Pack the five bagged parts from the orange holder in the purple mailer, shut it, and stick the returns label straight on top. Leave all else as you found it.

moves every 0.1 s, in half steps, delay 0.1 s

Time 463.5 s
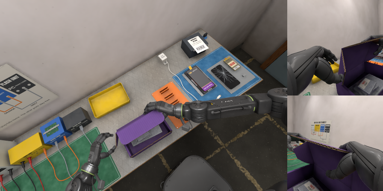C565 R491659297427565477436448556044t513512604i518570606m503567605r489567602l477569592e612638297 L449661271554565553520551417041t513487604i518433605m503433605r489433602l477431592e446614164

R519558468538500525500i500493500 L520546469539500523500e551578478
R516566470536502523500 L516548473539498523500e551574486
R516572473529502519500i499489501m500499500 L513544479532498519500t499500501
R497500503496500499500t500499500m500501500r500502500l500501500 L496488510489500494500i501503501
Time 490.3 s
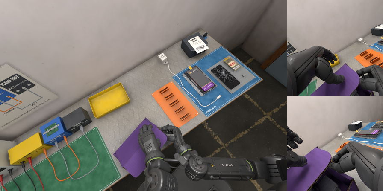C565 R501669284416543533537500593000t513532604i516543606m504542604r490539601l477540592e604659245 L494648277509591540549531418045t512489605i518432606m503432606r490431602l477430592e457632181

hold
Rt498519492m500495497 L501500499
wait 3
Rt498510497i500493498m500498499 L509496497t500501500
Rt501500500i500499500m501500500 L514496495
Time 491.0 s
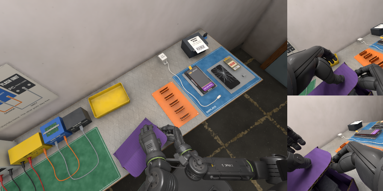C565 R501669284416543533537500593000t513532604i516543606m504542604r490539601l477540592e604659245 L494649277509591540549531419045t513489605i518432606m503432606r490431602l477430592e458633181

Rt500499500i500501500m500501500r500501500l500501500 L514500495
R504500499t500499500i500502500m500502500r500502500l500502500 L510506496
R514500492t499499500i500502500m500503500r500503500l500503500
R528502486500498500500t499498499i499503500m500503500r500504500l500504500
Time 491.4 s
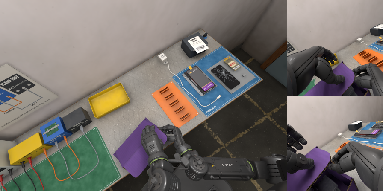C565 R502669284416543533537500593003t514529605i517545606m504544604r490540601l477541592e604659245 L496649277509591540549531419045t513490604i518432606m503432606r490431602l477430592e458634181

R544500491500488500500t499492499i500511500m500509501r500513501l500513500 Lt500499500
R551498501501476499500t499485499i500515500m500515501r500516501l499519500
R549496516501466499500t499479499i501518500m500515501r500518501l499518500e585474570 L503500500
R541494525503460497500t500482500i501517500m500517501r500517501l499519500e582466590 Lt500501500
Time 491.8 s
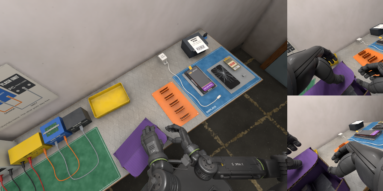C565 R509669283413543525528499596026t512518604i516557606m504556605r490554602l477557592e613657246 L496650276509591540549531419044t513489604i518432606m503432606r490431602l477430592e459634181

R531494531503456497500t500484500i501517499m500519500r500519500l499518499
R521494533503454497500t500486500i501517499m500520500r500517501l500517496
R510496533501454499500t500486499i500516499m500519500r500519499l501514495
R502496534501454499500t500491499r500514499
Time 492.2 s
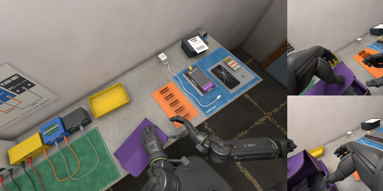C565 R514668287410544502501498600070t512497604i518580605m504579606r490577603l476580590e626651263 L496650277509591540549531418045t513489604i518432606m503432606r490431602l477430592e459634181

R493498535501456496500i500505499l500506497
R485500537501456496500r500503500
R477500536501456496500
R474500539503454497500t500501500
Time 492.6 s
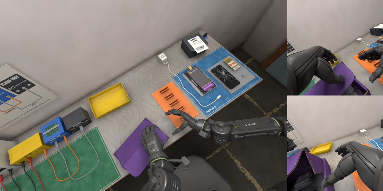C565 R512669293414546478474497596081t512490603i517588605m504588606r490589602l477586587e630642280 L496650277509591540549531419045t513489604i518432606m503432606r490431602l477430592e459634181

R473500538503454497500
R473502538503454497500
R471502536501456496500
R470504535501456496500
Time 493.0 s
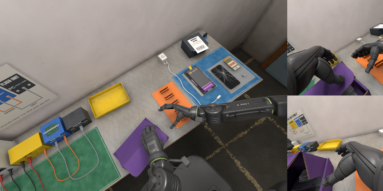C565 R507669299424548455448497585081t512491603i518588604m504588606r490589602l477587587e625632296 L496650277509591540549531419045t513489604i518432606m503432606r490431602l477430592e459634181

R470506532501456496500
R471510531503456497500
R470514527503456497500
R470518524504454496500
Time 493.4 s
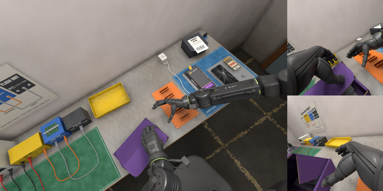C565 R502671304439549437427497568081t512491603i518588604m504588606r490589602l477587587e614620310 L496650277509591540549531419045t513489604i518432606m503432606r490431602l477430592e459634181

R467522518504454496500e405472529
R467524515504454496500e402490514
R467528510503456494500
R466528508503456494500
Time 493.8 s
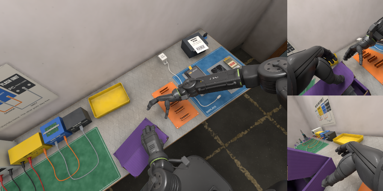C565 R497675307460551423411497545081t512491603i518588604m504588606r490589602l477587587e598615316 L496650277509591540549531419045t513489604i518432606m503432606r490431602l477430592e459634181

R465532504504456496500
R462534495504456496500
R459536478503466497500
R458536460501478499500 Lt500501500
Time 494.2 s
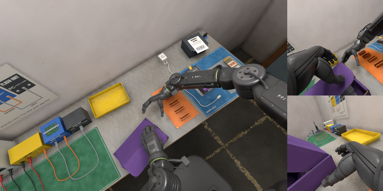C565 R491681308484552416402499519081t512491603i518588604m504588606r490589602l477587587e578618313 L496650277509591540549531419045t513489604i518432606m503432606r490431602l477430592e459634181

R464534454501488499500
R474526459
R485514473
hold
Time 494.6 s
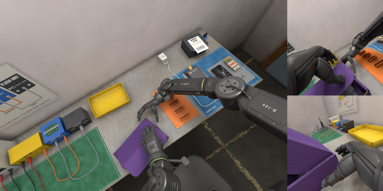C565 R485687301491553416401500511081t512491603i518588604m504588606r490589602l477587587e564623305 L496650277509591540549531419045t513490604i518432606m503432606r490431602l477430592e459634181

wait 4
R501498496
L500500497
hold
hold
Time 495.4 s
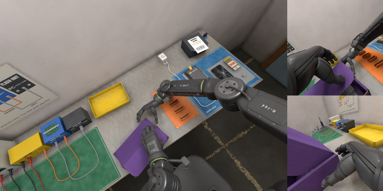C565 R484688300490553416401500511081t512491603i518588604m504588606r490589602l477587587e564623305 L496650276509591540549531419045t513490604i518432606m503432606r490431602l477430592e459634181

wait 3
Lt499500501
hold
Lt499500500
hold
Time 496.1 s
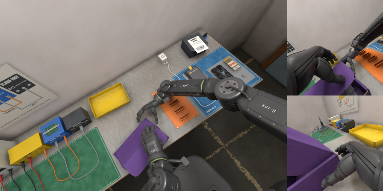C565 R484688300490553416401500511081t512491603i518588604m504588606r490589602l477587587e564623305 L496650276509591540549531419045t513489605i518432606m503432606r490431602l477430592e458634181

hold
Lt498500500
hold
hold
Lt499501500
Lt499501499
hold
hold
hold
hold
Lt500501500
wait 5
Lt501501501
hold
hold
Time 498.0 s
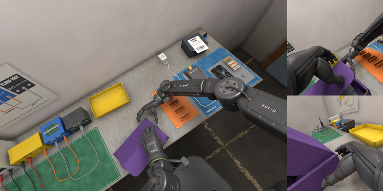C565 R484688300490553416401500511081t512491603i518588604m504588606r490589602l477587587e564623305 L496650276509591540549531419045t512490604i518432606m503432606r490431602l477430592e458634181

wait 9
Lt500500499
hold
hold
hold
hold
hold
hold
hold
Lt500500501
hold
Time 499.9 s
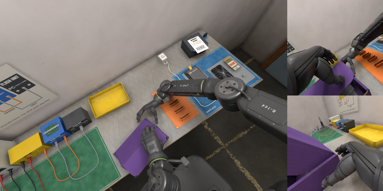C565 R484688300490553416401500511081t512491603i518588604m504588606r490589602l477587587e564623305 L496650276509591540549531419045t513489604i518432606m503432606r490431602l477430592e458634181

hold
hold
hold
Lt501501500
hold
hold
Lt500501500
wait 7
Lt499501499
hold
hold
hold
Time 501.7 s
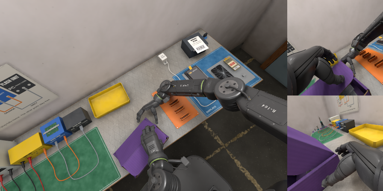C565 R484688300490553416401500511081t512491603i518588604m504588606r490589602l477587587e564623305 L496650276509591540549531419045t513490604i518432606m503432606r490431602l477430592e458634181

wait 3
R503496492 L504510496501494501500t500501501
R504496484 L507524493503486503500
R507496482 L510538490506480506500
R509498480 L511546489508476506500
R507498487 L510550490513476510500
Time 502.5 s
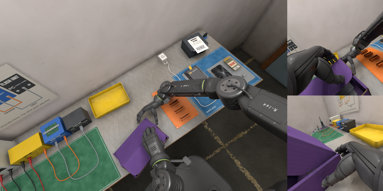C565 R485687298490553416401500511081t512491603i518588604m504588606r490589602l477587587e566623306 L497653276505591542554533422046t512490605i518432606m503432606r490431602l477430592e462638180

L507552493517478514500t500498500i500501500r500502500l500501500e560550475
L501548499522480520500t501491499i500505499m500503499r500506500l500505500e570552468
L499542501527482524500e574550467
L496534504528482529500i500504500r500501500e571542470
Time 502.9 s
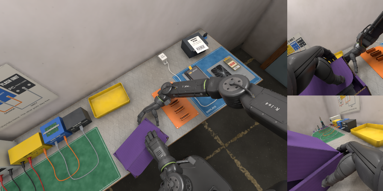C565 R485687297490553416401500511081t512491603i518588604m504588606r490589602l477587587e567622307 L497662275492586550561544434046t513491605i518432605m503432605r490433602l477432592e471646176

L496530504528486529500t500493499i500504500m500503500r500502500l500503500e567534474
L499530501525490526500t500493499m500503500l500503500
L503532497521494521500i500504500m500503500l500503500
Ri501497501 L506534494515496519500t500495500l500502500
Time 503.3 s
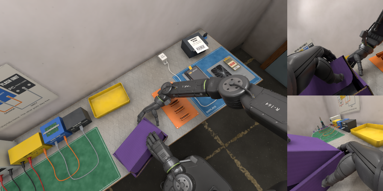C565 R485687297490553416401500511081t512491603i517590604m504588606r490589602l477587587e567622306 L496666276474574562557563448038t513486604i518436605m503435605r490435603l477437592e483652171

Ri501496502 L507534493513500516500t500497500i500501500
L507532493511500511500t500498500l500499500
Ri501495502 L507528493508500509500t500498500m500500501l500499500
L506520494506500506500t500499500i499500500
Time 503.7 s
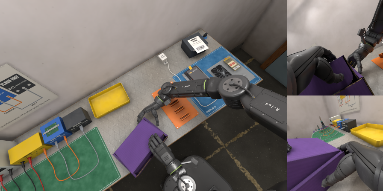C565 R485687297490553416401500512081t512491603i518590604m504588606r490589602l477587587e567622306 L498672275466565568551573455037t513486604i518437605m503436605r490436603l477438592e486654169

Ri500495502 Li500499500
Ri500495502 Lt500499500
Ri500494502 Lm500501499
L497500500
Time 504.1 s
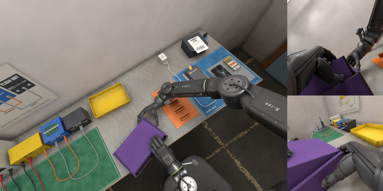C565 R485687297490553416401500512081t512491603i518589604m504588606r490589602l477587587e567622307 L498674274465563569549575456040t513488604i518436605m503435606r490435603l477437592e487654169

Lt500499500r500501500
R501500501 L499500501493498496500m500500501r500501500
R500498506 L499498501487496490500t500501500m500499501r500499500
R501492513 L499496501479492484500i500498500m500498501r500498500l500498500e518508504
R505484520i500495501 L499496504472490480500t500502500i500497500m500498500r500498500l500497500e534514503
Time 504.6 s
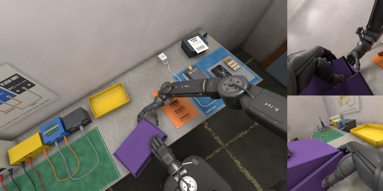C565 R485687297490553416401500512081t512491603i518588605m504588606r490589602l477587587e566622306 L498674274466566567551573454041t513489604i518436605m503434606r490435603l477437592e487654169

R512476524 L501500501469492474500t500502500i500497500m500497500r500497500l500497500e545516503
R518472527i500499500 L504504499471494473500t500504500i500496500m500496500r500496500l500496500e548516501
R521468524i500504499 L509512494473498473500t500503500m500497500r500496500e547514499
R519466526i500505499 L509520492476498476500e542510498
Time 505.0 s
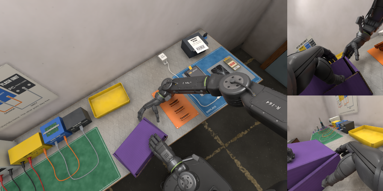C565 R487684301490553416401500511081t512491603i518583606m504588606r490589602l477587587e567620308 L499674274473581552563555446048t513491604i518432605m503430606r490430603l477433592e494657169

R520468523 L507526493483500480500e530506499
R517470523 L506530494489500486500
R514476517 L504532496493500490500r500501500
R511480511 L504528496m500503499
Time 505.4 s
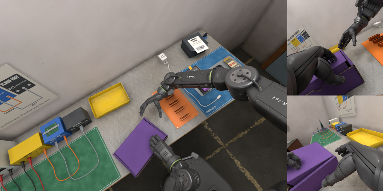C565 R490678306490553416401500512081t512491603i518588605m504588606r490589602l477587587e571616312 L500679273484589542570540440052t513493604i518430605m503427606r490428603l477432592e500658169

Lm500504499r500501500
R504494501 L501508496
Lm500504500r500502500
hold
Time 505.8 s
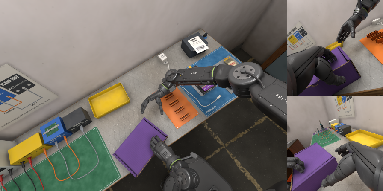C565 R491676308490553416401500511081t512491603i518588605m504588606r490589602l477587587e573615313 L501682273486590540570538440052t513493604i518430605m504427605r490428602l477432592e500658168

Lm500505500
Lr500502500
Lr500503500
Lm500505500
Lm499506500
hold
R500500497
hold
Lm500506500
R500498497
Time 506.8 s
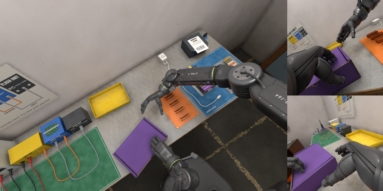C565 R491676308490553416401500511081t512491603i518588605m504588606r490589602l477587587e573615313 L501682273486590540570538440051t513493604i518430605m503428606r490430603l477432592e500658168

R508496503503504500500t500510501i500495500m500495499r500495500l500496502 L500496492500500500500t500505500i500494500m500500501r500494500l500491499
R522492514510510502500t500515501i500489500m500490499r500489500l500491504 L497484483503500503500t499510500i500488500m499493500r500489500l500486497
R543486530518516502500t500515501i500488500m500488500r500489500 L483478466504500507500t499511500i500488500m499489500r500486499l500487496
R562482543525524503500t500513500i500488500m500487500r500489500l500493503 L464480449508500511500i500492500m500489499
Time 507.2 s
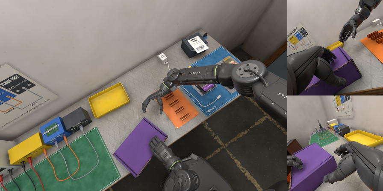C565 R493676310487556418401499515065t512502604i518579605m504581605r490581602l477580590e576614314 L500681271485590541570539440064t513500604i518421605m503425606r490422603l477421590e500658167

R573478552528528503500t500513500i500487500m500488500r500488500l500491502 L446490436510500513500r500496500e457474427
R577476556531532503500t500507500i500488500m500488500r500488500l500487501 L433496428514500514500e450466420
R577478556531532503500t500505500i500495500m500490500r500489500l500488500 L429502427514498514500e450460420
R577478556532532505500t500503500i500495500m500495500r500495500l500497500 L429504430513498513500
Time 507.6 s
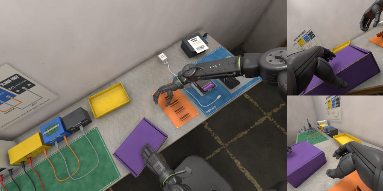C565 R506673320473569433405493532037t512515605i518564605m504566605r490566602l477567592e595607319 L490679260478586547566548443076t512505604i518416605m503416605r490416602l477416588e494654155

R579480558531530503500t501500500i500499500m500499500r500497500l500498500 L433508440508500511500
R579482558531530503500t501504499i500496500m500499500 L440512455506500509500
R577486559533532502500t500501500i500499500l500499500 L448512478504502504500
R576488557533532502500t500505499i500497500r500499500l500499500 L456510501501508501500
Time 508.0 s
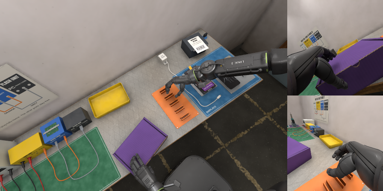C565 R519670331460580455413484547031t513518604i518561605m504562605r490562602l477564592e613601318 L478680251473581551563555446076t512505604i518416605m503416605r490416602l477416588e486647143

R573490557532532505500t501513498i500493499m500496500 L462504518501514501500
R573494557532532505500t500499500i500501500m499499500 L467502526500518500500
R571498559531532503500i500503500 L469500531500518500500
R570500560531532503500 L470498535500520500500
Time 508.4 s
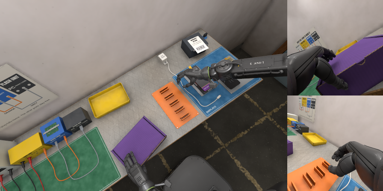C565 R532669343452585480425471559023t513523604i518558605m503560605r490561602l477563592e627600313 L472682254477581554558556441077t512506604i518416605m503416605r490416602l477416588e481644143

R570502560531532503500m500501500 L470498535500520500500e459484524
R569504562534532503500 L470498535500522500500t501498501e457484525
R570508563534532503500 L474498531500520500500e462484524
R570512563534532503500 L476494527500520500500
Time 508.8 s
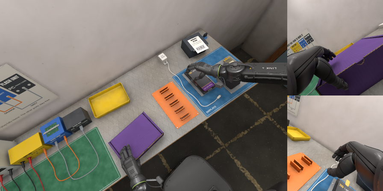C565 R544669355449586507437457565030t513518604i518561605m503561605r490561602l477563592e637607304 L467682261484581556550556434077t513506604i518416605m503416605r490416602l477416588e474642148

R571514565534534503500 L479484510499514501500
R571518565532534505500 L485472487496506501500
R570520566532534505500 L485466470490498501500
R569520564532534505500 L482470464487496501500
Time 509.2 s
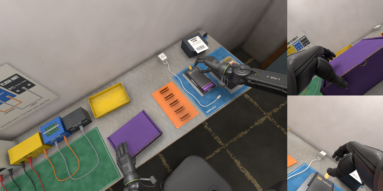C565 R556671368451581533451443566030t513518604i518561605m503561605r490561602l477563592e641622292 L463678262488582556545555429076t513505605i518416605m503416605r490416602l477416588e468638149

R567520563534536503500 L482478473487496501500t499500500
R566522564534536503500
R560528567531534503500
R549534573528530503500
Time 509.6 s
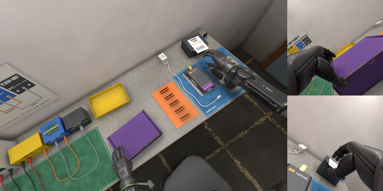C565 R569673381459570559466429561030t513518604i518561605m503561605r490561602l477563592e631642278 L461675258486586550546550427076t513505605i518416605m503416605r490416602l477416588e463632147

R525536568521524502500
R498532555513514502500
R483522537
hold
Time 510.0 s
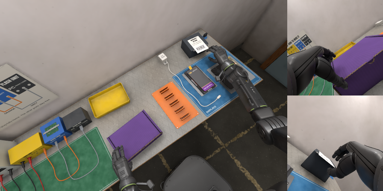C565 R574679393467562571474421556030t513518604i518561605m503561605r490561602l477563592e607652278 L460675258486586550546550427076t512504605i518416605m503416605r490416602l477416588e463632147

hold
R497498500
R499498499
hold
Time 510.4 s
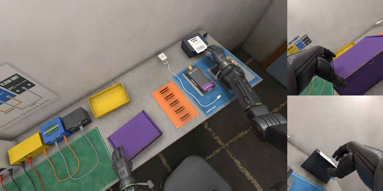C565 R573680395467562572474421556030t513518604i518561605m503561605r490561602l477563592e603651281 L460675258486586550546550427076t512504605i518416605m503416605r490416602l477416588e463632147

hold
R494500511
R488504525
R481504538
R480506542
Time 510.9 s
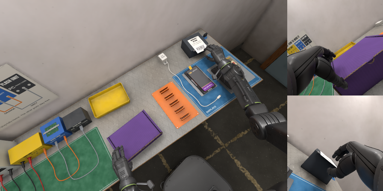C565 R572680397467562572474421556030t513518604i518561605m503561605r490561602l477563592e601650284 L460675258486586550546550427076t512504605i518416605m503416605r490416602l477416588e463632147

R481504538
R485500531
R491498517
hold
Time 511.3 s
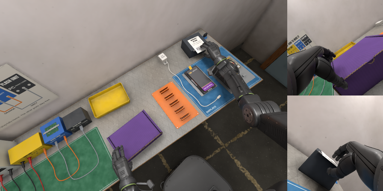C565 R568682404467561572474421556030t513518604i518561605m503561605r490561602l477563592e595644293 L460675258486586550546550427076t512504605i518416605m503416605r490416602l477416588e463632147

hold
hold
Rt500502500i500498500m500498500r500497500l500498500
Rt500504500i500496500m500495500r500495500l500495500
Ri500496500r500494500
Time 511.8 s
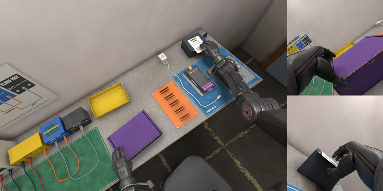C565 R568681405467562571474421556030t513518604i518560605m503560605r490560602l477563592e594643295 L460675258486586550546550427076t512504605i518416605m503416605r490416602l477416588e463632146

Rt500504500i500496500m500495500r500494500l500495500
Ri500496500m500495500r500494500l500495500
Rt500503500i500496500m500495500r500494500l500495500
Rt500503500i500496500m500495500r500494500l500494500
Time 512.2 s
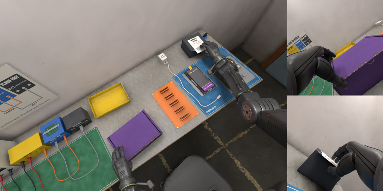C565 R568681405467562571474421556019t513523604i518555605m503554605r490553602l477556592e594643295 L460675258486586550546550427076t512504605i518416605m503416605r490416602l477416588e463632147

Rt500503500i500496500m500495500r500494500l500494500
Rt500503500i500496500m500495500r500494500l500494500
Rt500504500i500495500m500495500r500495500l500494500
Rt500504500i500495500m500499500l500495500
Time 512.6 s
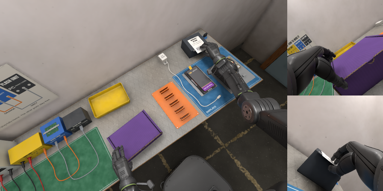C565 R568681405467562571474421556011t513526604i518550605m503548605r490545603l477549592e594643295 L460675258486586550546550427076t512504605i518416605m503416605r490416602l477416588e463632147

Rt499504500i500495500r500499499
Ri500495500
Rt500504499i500498499m500497499r500497499l500498500
Rt502513495i499494497m501495498r500497499
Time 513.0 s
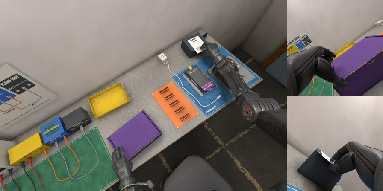C565 R568681405467562572474421556005t513529605i518546606m503547606r489544603l477544592e594643295 L460675258486586550546550427076t512504605i518416605m503416605r490416602l477416588e463632147

Rt503521491i499489494m501493497r501497499
R500498500t503521490i499488494m501492496r501495498
R500488500t502517493m500491496
R501472499t502515494i499488495r501494497
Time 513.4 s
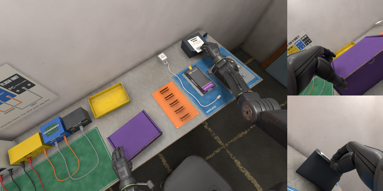C565 R568681405467561572474421555000t513535602i518545605m504547605r489544603l477542592e594643295 L460675258486586550546550427076t512504605i518416605m503416605r490416602l477416588e463632147

R501456499e519516479
R503444497t502516493i500488495l500499500
R501436496t502516493r500499500
R501432496
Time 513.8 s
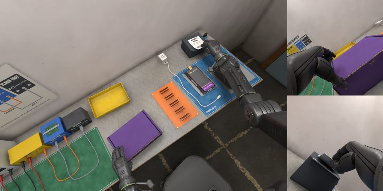C565 R568675406467562571474421556000t514535603i518543604m503543604r490539600l477542592e597645292 L460675258486586550546550427076t512504605i518416605m503416605r490416602l477416588e463632147

R501424499
R501416499
R497408494501498501500
R490412484501494501500
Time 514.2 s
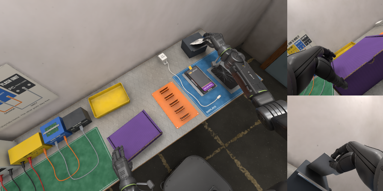C565 R568662406468562572474421556000t515535603i522542604m503544605r490540601l477541592e609643291 L460675258486586550546550427076t512504605i518416605m503416605r490416602l477416588e463632147

R469432457501482501500
R449454430500470500500
R430478409500460500500
R423492399500454500500
